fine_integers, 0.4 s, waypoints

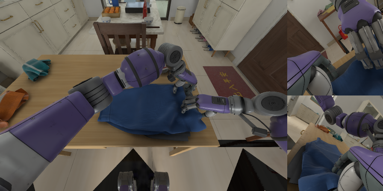R 370 -197 822, 10 36 -93, 33 87 37, 44, tips 15 14 124, 21 74 125, 4 74 125, -12 74 121. L 490 -195 819, 0 0 -100, 0 100 0, 48, tips 15 -11 124, 21 -74 125, 4 -74 125, -12 -74 122. Base. Head 0 54. Camera 182 0 1215, 58 0 -81, 0 -100 0
36971,-19672,82173,5435,30033,5903,4412,1499,1445,12426,2124,7361,12519,404,7354,12515,-1229,7412,12124,49016,-19487,81852,-48,31401,33,4797,1527,-1076,12445,2101,-7376,12528,370,-7370,12511,-1227,-7415,12176,0,0,0,-3,9508

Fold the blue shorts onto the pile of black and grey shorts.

36754,-23652,82678,5600,30017,5870,4182,1545,1857,12399,2115,7492,12521,406,7455,12513,-1227,7549,12123,49043,-20686,83015,-24,31376,-51,4079,1527,-1776,12445,2099,-7536,12577,373,-7503,12559,-1227,-7604,12180,-36,74,-1,-79,9507
